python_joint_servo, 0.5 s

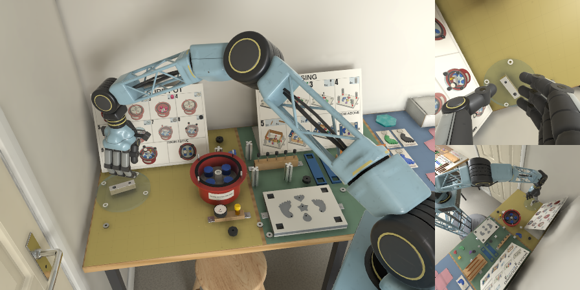R joints 25 66 43 63 -43 66 -89, 919 -73 131, -1 -1 -100, -27 96 0, 44, tips 0 -34 176, 30 32 178, 0 32 178, -30 32 178. Torso joints 559. Camera 137 536 974, 43 -64 -64, -85 -53 -4
arm.servo_j([0.429, 1.156, 0.743, 1.098, -0.753, 1.153, -1.546])
arm.gripper.move(0.044)
arm.move_thumb(0.000, -0.034, 0.176)
arm.move_index(0.030, 0.032, 0.178)
arm.move_middle(0.000, 0.032, 0.178)
arm.move_ring(-0.030, 0.032, 0.178)
torso.move(0.559)

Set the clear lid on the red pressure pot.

arm.servo_j([0.367, 1.286, 0.829, 0.900, -0.851, 1.240, -2.199])
arm.move_index(0.030, 0.032, 0.177)
arm.move_middle(0.000, 0.033, 0.178)
arm.move_ring(-0.030, 0.032, 0.177)
